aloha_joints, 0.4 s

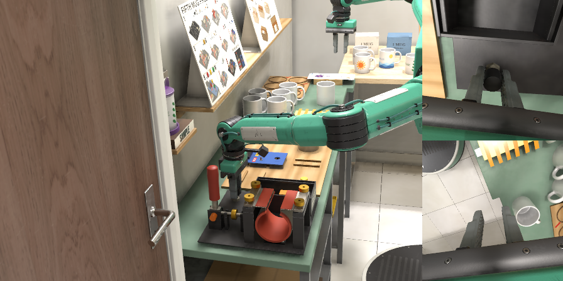R joints 144 63 -126 120 115 -91 -35, 454 -328 285, 0 -1 -100, 100 -8 0, 28. L joints 92 63 -105 85 92 -77 -159, 618 482 39, 0 0 -100, 1 100 0, 23. Torso joints 568. Base. Camera 69 1851 849, 38 -84 -39, -92 -38 -7
[1.605, 1.094, -1.824, 1.477, 1.606, -1.345, -2.776, 0.21, 2.506, 1.096, -2.198, 2.092, 2.011, -1.589, -0.617, 0.25, 0.568, 0.000, 0.000, 0.000]

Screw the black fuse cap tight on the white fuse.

[1.606, 1.092, -1.823, 1.473, 1.609, -1.350, -2.792, 0.38, 2.505, 1.096, -2.198, 2.092, 2.011, -1.589, -0.617, 0.25, 0.568, 0.000, 0.000, 0.000]
